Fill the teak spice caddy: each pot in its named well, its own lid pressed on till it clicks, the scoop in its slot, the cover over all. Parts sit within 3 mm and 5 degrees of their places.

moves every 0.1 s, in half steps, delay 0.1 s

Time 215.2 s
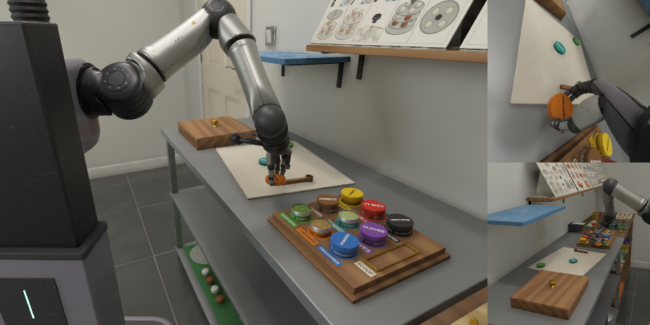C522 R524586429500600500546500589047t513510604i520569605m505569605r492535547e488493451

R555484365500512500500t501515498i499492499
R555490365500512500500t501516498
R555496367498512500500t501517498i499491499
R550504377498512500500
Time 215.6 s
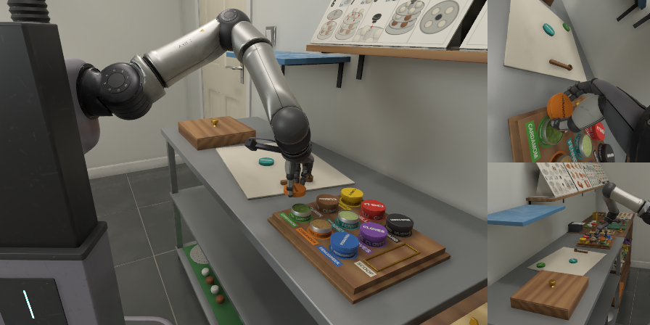C522 R533583408500600501552500586047t513510605i520569605m505569605r492536547e497501440

R543510392498510498500t501516498
R532522420500508498500
R521528447
R511524473
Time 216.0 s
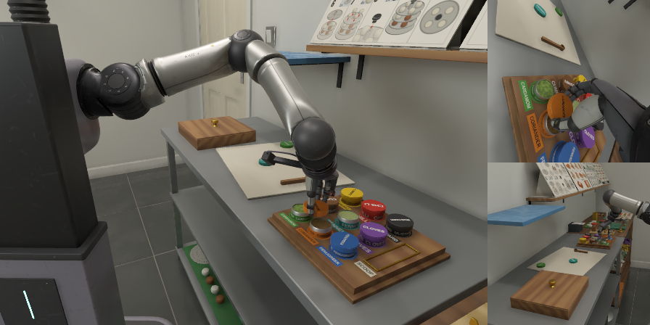C522 R540585391500600500556500583047t513510605i521569605m505569605r492536547e502512430

hold
R500504498
hold
hold
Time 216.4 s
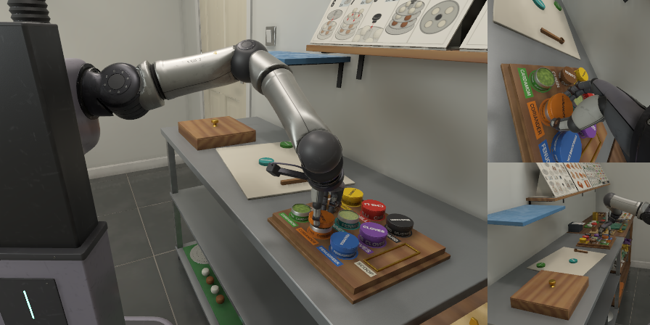C522 R541588389500600500557499582047t513510605i521569605m505569605r492536547e503513429

R498502500
R498504498
R498510498
R498516500
R498516500
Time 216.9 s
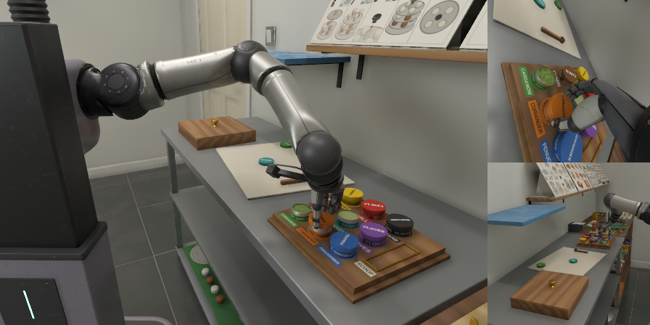C522 R541589388500600500557499582047t513510605i521569605m505569605r492536547e503514428

R498514502
hold
Rt502515498i498492499
hold
